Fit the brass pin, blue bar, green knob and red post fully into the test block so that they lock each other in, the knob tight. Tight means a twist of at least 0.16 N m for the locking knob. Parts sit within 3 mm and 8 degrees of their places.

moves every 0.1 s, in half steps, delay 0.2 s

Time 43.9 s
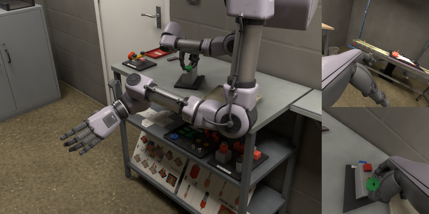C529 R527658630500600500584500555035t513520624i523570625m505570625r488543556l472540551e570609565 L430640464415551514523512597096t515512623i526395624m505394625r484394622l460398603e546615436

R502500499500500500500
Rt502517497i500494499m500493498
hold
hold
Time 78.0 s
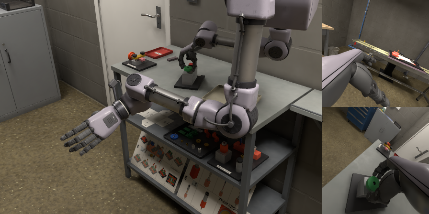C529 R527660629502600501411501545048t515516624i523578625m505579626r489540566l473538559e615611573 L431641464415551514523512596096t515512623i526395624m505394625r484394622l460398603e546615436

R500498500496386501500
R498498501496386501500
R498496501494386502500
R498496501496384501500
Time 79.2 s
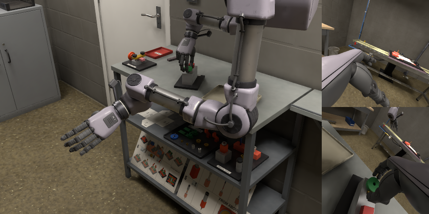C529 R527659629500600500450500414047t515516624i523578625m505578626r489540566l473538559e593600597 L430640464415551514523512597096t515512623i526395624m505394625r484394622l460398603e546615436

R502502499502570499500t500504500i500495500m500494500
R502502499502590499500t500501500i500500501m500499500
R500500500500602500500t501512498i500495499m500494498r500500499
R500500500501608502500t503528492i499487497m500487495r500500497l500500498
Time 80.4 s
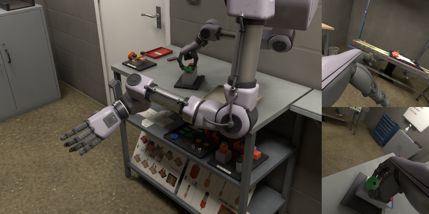C529 R527660629500600500412501547034t514522624i523572625m505571625r489540559l473538554e616611573 L431640464415551514523512597096t515512623i526395624m505394625r484394622l460398603e546615436

R498498501500554500500t502513497r500501498l500501498
R498498501502554499500t502512497i499493498m500494498
R498498501502552499500t502512498r500502499l500501499
R498498501502554499500t502515497i499492498m500493498
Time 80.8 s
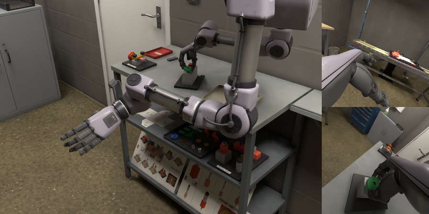C529 R527660629500600499433501574035t515522624i523572626m505571625r488541556l473539552e609614564 L431640464415551514523512597096t515512623i526395624m505394625r484394622l460398603e546615436

R498498501502554499500t502520495i499490498m500490497l500501499
R498498501502554499500t503522495i499489498
R498498501502554499500m500489497
R501498502501554497500t505521495m500490497
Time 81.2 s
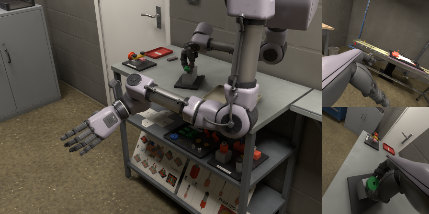C529 R527660629500600499464501593034t513522624i523572625m505571625r488543556l472540551e601616558 L431640464415551514523512597096t515512623i526395624m505394625r484394622l460398603e546615436

R501498502501550497500t505519496i499491498
R501498502502540499500t506516496i499492498m500492497
R498498501500526500500t507514497i499493498m500494498
R500500500500498500500t508513498i499494499
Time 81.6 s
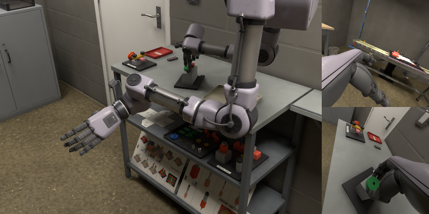C529 R527660629500600500500500600034t511522624i523571625m505570625r488543556l472540551e593615556 L431640464415551514523512597096t515512623i526395624m505394625r484394622l460398603e546615436

R498500501500490500500m500495499
hold
hold
hold
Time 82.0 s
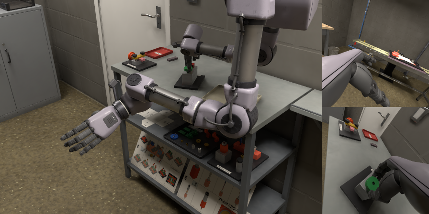C529 R528660630500600500502500600034t513521624i523571625m505570625r488543556l472540551e593615556 L431641464415551514523512597096t515512623i526395624m505394625r484394622l460398603e546615436

R498500501500504500500
R498500501500510500500t507512498i499495499m500496499
R498500501500512500500
R496500499500512500500
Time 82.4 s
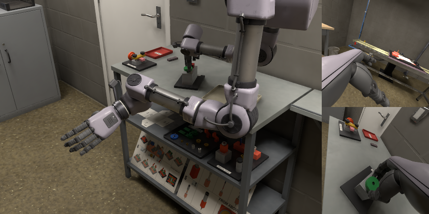C529 R528660630500600500503500600034t513521624i523571625m505570625r488543556l472540551e592615556 L431641464415551514523512597096t515512623i526395624m505394625r484394622l460398603e546615436

R496500499500512500500t507511498
R496500501500510500500
hold
hold
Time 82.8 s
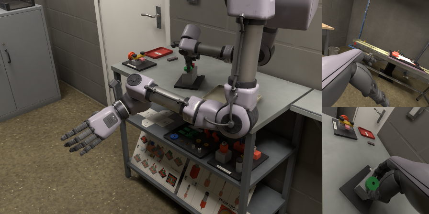C529 R528660630501600500511500599035t513521624i523571625m505570625r488543556l472540551e590615556 L431641464415551514523512597096t515512623i526395624m505394625r484394622l460398603e546615436

R498500501500500500500t508513498
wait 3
Rt506511498
Rt503505500i500498500m500499500
R496498501t500499500i500501500m500501500
R496498501499502503500
Ri500501500m500501500
Rt501500500i500501500m500501500
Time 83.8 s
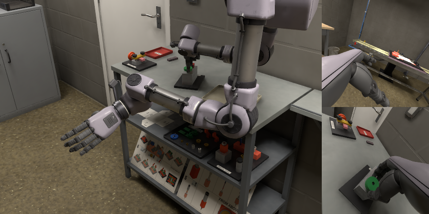C529 R527659630500600500513500599038t513519625i523573625m505571626r488543556l472540551e590615556 L431640464415551514523512597096t515512623i526395624m505394625r484394622l460398603e546615436

Rt501499500i500503500m500502500
Rt501495500i501506500m500507500r500499502l500499502
Rt501491500i501508500m500510500r500499505l500499504
Rt501490500i501510500m500511500r500499505l500499504
Rt500490500i501510500m500511500r500499505l500499505
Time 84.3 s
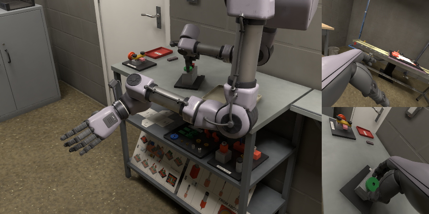C529 R527659630500600500513500599046t514515625i523577625m505576626r488542557l472539552e590615556 L431640464415551514523512597096t515512623i526395624m505394625r484394622l460398603e546615436

Rt500490500i501511500m500510500r500499505l500499504
Rt500494500i501507500r500499504l500499504
Rm500505500r500499503
hold
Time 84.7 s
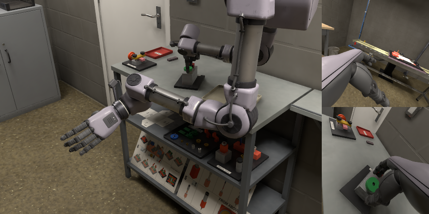C529 R527659630500600500513500599072t515503625i524591626m505588626r489541564l473538558e590615556 L431640464415551514523512597096t515512623i526395624m505394625r484394622l460398603e546615436

R500500500m500505499
R500496500m500506499
R502486499
R506472498503498501500m500505500
R525454480511488507500m500501500
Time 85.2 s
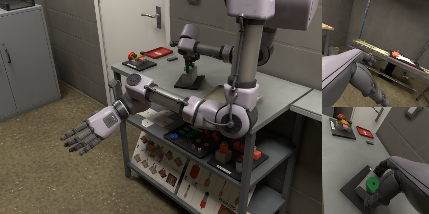C529 R527659629500600500513500599076t515501625i525592626m505591625r489540566l473538559e590615556 L431640464415551514523512597096t515512623i526395624m505394625r484394622l460398603e546615436

R546438458520478514500m500498501
R566430442526470518500
R570428441530468519500m500498500
R560438448528472518500
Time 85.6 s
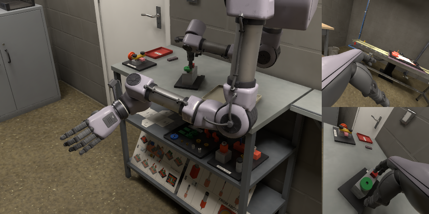C529 R533648624493599509503491600077t515501625i525592626m505594625r489540566l473538559e604616545 L430640464415551514523512597096t515512623i526395624m505394625r484394622l460398603e546615436

R545452460522478513500
R526472478513486508500
R510490492
hold
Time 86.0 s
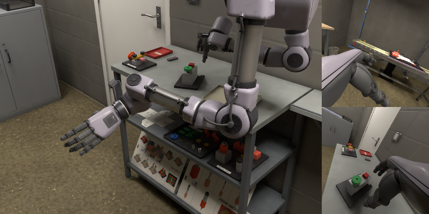C529 R544636615480595524487473595076t515501625i525592626m505592625r489540566l473538559e622612532 L431640464415551514523512596096t515512623i526395624m505394625r484394622l460398603e546615436

hold
hold
hold
hold
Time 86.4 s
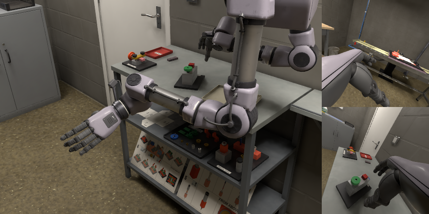C529 R544636615479595525486472595076t515501625i525592626m505592625r489540566l473538559e623612532 L431640464415551514523512597096t515512623i526395624m505394625r484394622l460398603e546615436

hold
hold
hold
hold
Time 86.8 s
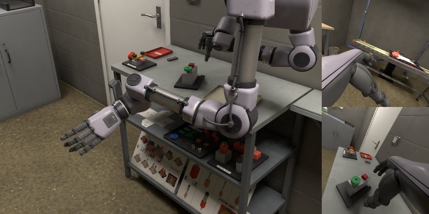C529 R544636615479595525486472595076t515501625i525592626m505592625r489540566l473538559e623612532 L431640464415551514523512597096t515512623i526395624m505394625r484394622l460398603e546615436

hold
hold
